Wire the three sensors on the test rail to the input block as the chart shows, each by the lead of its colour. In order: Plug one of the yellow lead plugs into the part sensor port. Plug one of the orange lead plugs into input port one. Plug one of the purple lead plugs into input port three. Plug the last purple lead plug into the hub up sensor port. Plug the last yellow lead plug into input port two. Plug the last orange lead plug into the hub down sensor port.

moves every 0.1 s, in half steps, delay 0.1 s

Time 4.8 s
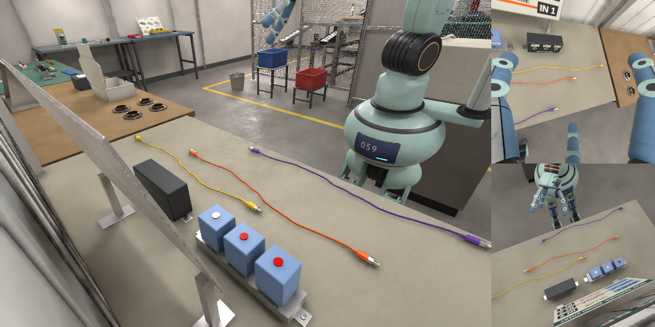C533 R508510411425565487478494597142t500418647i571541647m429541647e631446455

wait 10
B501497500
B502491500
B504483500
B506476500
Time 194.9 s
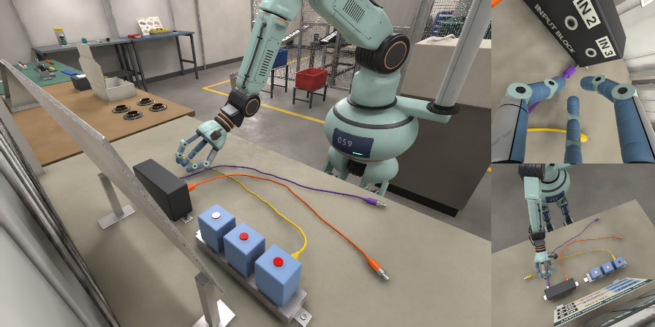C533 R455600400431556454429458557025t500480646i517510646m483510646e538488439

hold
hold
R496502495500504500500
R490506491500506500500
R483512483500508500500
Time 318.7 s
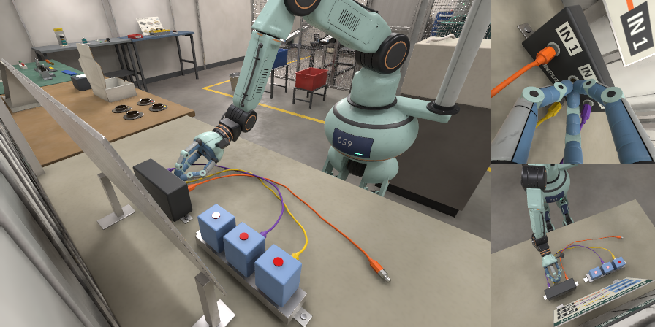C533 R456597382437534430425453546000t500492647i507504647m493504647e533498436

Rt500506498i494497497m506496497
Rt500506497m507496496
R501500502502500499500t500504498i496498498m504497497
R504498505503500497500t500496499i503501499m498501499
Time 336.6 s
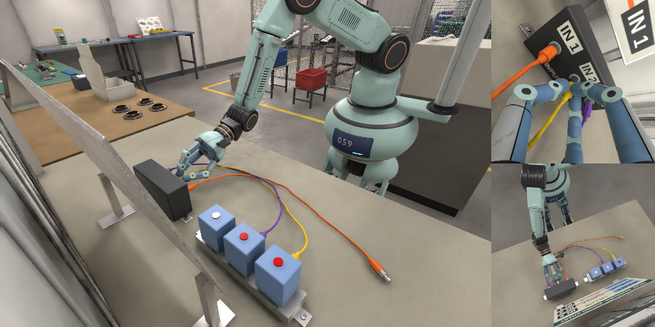C533 R456597383438535430424453545006t500486646i504502643m490509646e533498437

R494502502500488500500
R497500499500498500500
R502500493500516500500
R506500489500528500500
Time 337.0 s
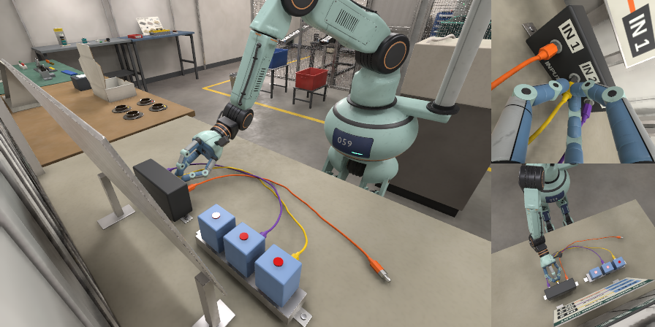C533 R456597383438535430424454545006t500486646i504502642m490508646e533498437

R505500492500522500500
R500500496501508502500i499499500
R496500501501494502500
R494502502500486500500
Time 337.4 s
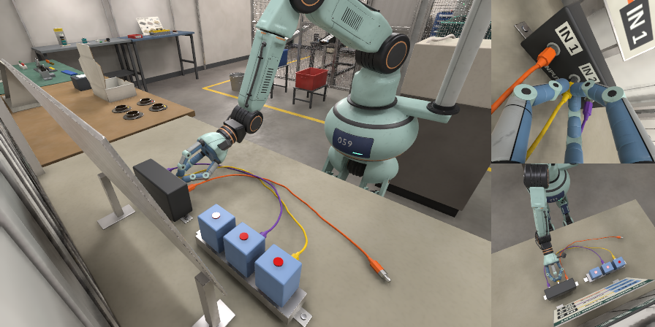C533 R457597382434534434427453549006t500486646i504502642m490508646e534497434

R494502502
R496500501500496500500
hold
hold
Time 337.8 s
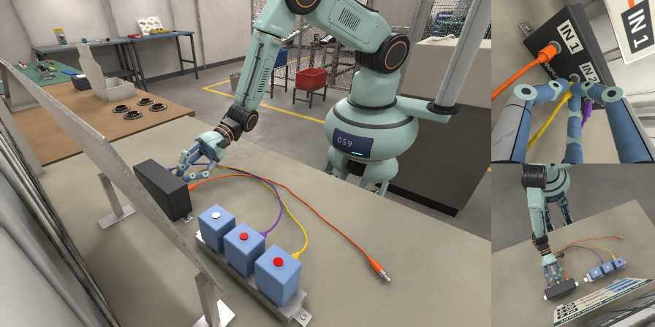C533 R456597383436535431425453547006t500486646i504502642m490508646e533497436

R496500500500492500500
R494500502500484500500
hold
R497502499498498501500
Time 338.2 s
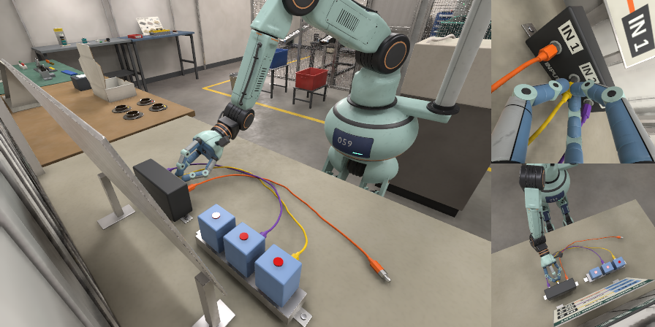C533 R456597383441535427422453541006t500486646i504502643m490508646e532498438

R503500492498514501500
R506500489500528500500
R503500492500522500500
R500502496
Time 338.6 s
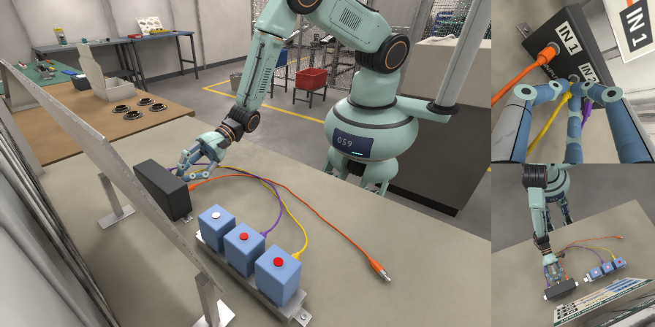C533 R457597382432534436428453552006t500486646i504502642m490508646e534497434

R496502500500494500500
R494502502500486500500
R494500502500490500500
hold
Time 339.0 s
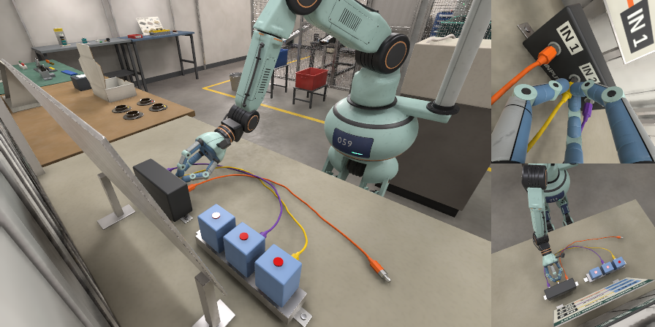C533 R456597382436534431425453547006t500486646i504502642m490508645e533498436

hold
hold
Rt500507497m505493496
R498500501t500502499i500499500m502497499
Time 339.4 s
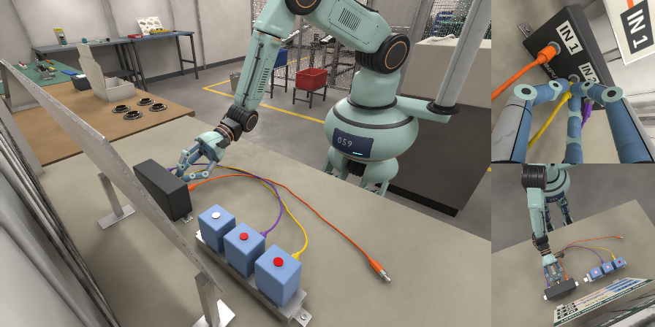C533 R456597382436534431425453547006t500485646i504502643m490509646e533498436

R498504501t500499500i501501500m499500500
R498508501t500497500i503502500m497501500
R498512501t500497500i503502500m497502500
R496512501m498501500
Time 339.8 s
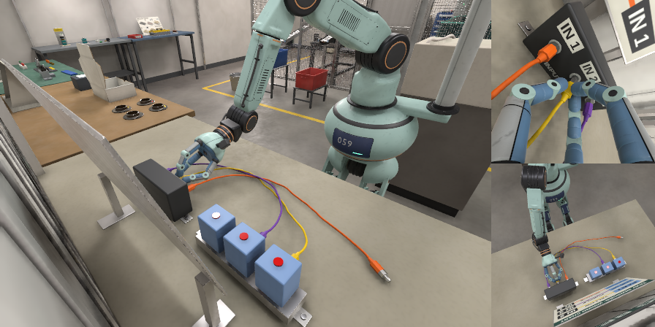C533 R456599383436534431425453547013t500482646i507503643m487510646e532499436

R498508501
Rt500501500
hold
Rt500505500i506505504m502496501
Ri506504504
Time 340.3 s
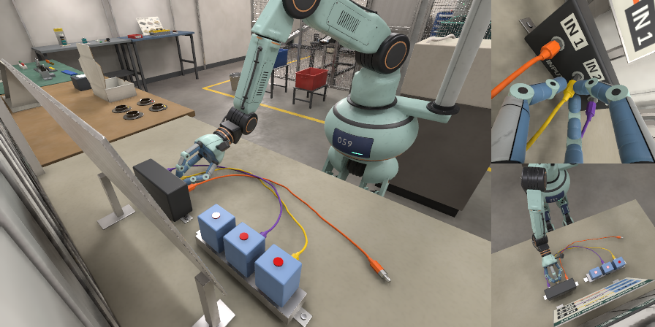C533 R456600383436534431425453547014t500483647i510505644m487510646e532500436

Rt500499500
Rt500505498i495497498m506496497
Rt500517492i481489488m519488487
Rt500523488i475486482m525485481
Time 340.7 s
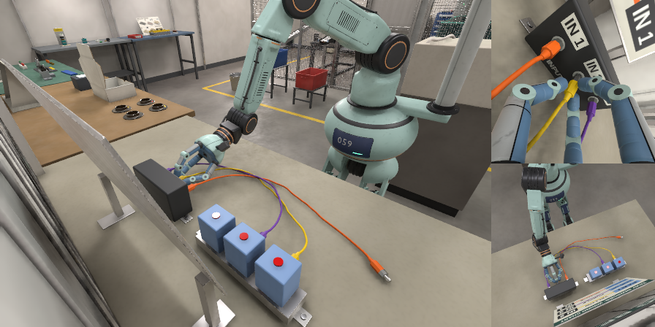C533 R456600383436534431425453547011t500485646i510506645m489507646e532500436

Rt500518490i481489487m521487485
Rt500519488i478487484m523485482
Rt500519489
hold
